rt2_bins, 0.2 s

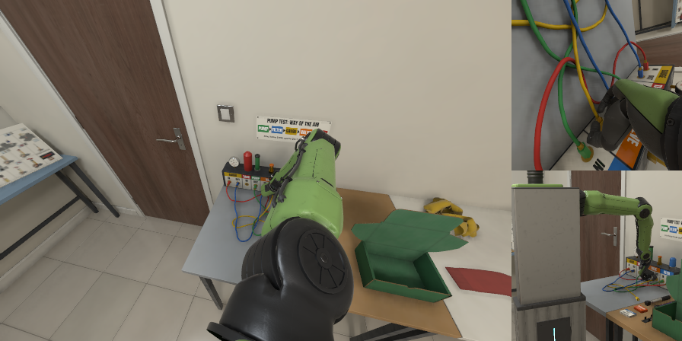R 218 -705 39, -22 -66 -72, 90 15 -42, 10, tips 18 29 106, 18 65 107, 6 43 72, -10 40 66. Base. Head -69 40. Camera 80 -79 734, 28 -71 -64, -93 -36 0

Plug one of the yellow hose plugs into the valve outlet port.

0 128 128 128 128 127 128 241 128 132 128 128 125 128 128 128 128 128 128 128 128 128 128 128 128
